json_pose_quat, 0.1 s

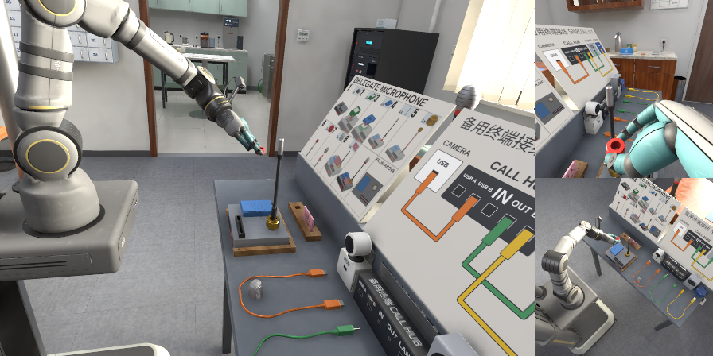R 473 37 1016, 71 -6 -70, -8 -100 0, 8, tips 13 24 104, 13 53 105, 5 38 52. Base. Camera 331 -649 1266, 22 88 -42, 98 -20 8
{"arm": {"position": [0.473, 0.037, 1.016], "rotation": [0.016, 0.922, -0.038, 0.385], "gripper": 0.008, "thumb": [0.013, 0.024, 0.104], "index": [0.013, 0.053, 0.105], "middle": [0.005, 0.038, 0.052]}, "base": [0.000, 0.000, 0.000]}

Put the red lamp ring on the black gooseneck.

{"arm": {"position": [0.460, -0.006, 1.068], "rotation": [0.034, 0.920, -0.082, 0.381], "gripper": 0.000, "thumb": [0.014, 0.037, 0.101], "index": [0.015, 0.041, 0.101]}}
